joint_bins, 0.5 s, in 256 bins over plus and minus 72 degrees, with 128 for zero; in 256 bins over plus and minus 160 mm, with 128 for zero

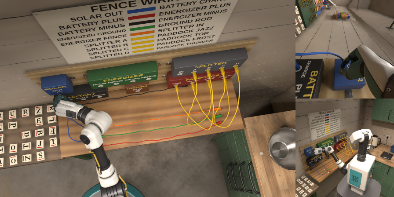R joints 32 0 106 49 -68 -87, 636 -84 248, 88 18 -44, -1 93 38, 1, tips 17 35 125, 16 59 126, 7 44 66, -10 42 59, -21 41 54. Torso joints 428. Base. Camera 244 -339 1293, 26 -8 -96, -29 -96 0

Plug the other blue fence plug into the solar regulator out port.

129 128 127 128 129 127 36 128 114 129 126 141 129 128 127 129 128 128 129 128 127 129 128 128 128 128
